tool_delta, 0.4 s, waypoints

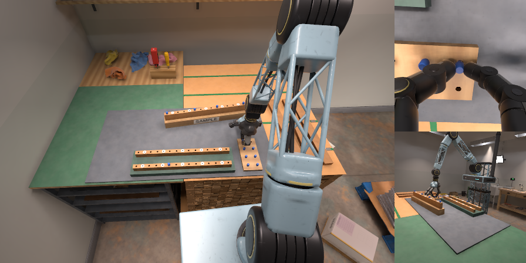R 260 887 617, 0 100 0, -4 0 100, 9, tips 0 -18 176, 30 120 161, 0 14 178, -30 120 161. Camera 939, 0 80 60, 100 0 0

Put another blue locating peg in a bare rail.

R553490467500500500491t500507497i500489509m500490495r500487508
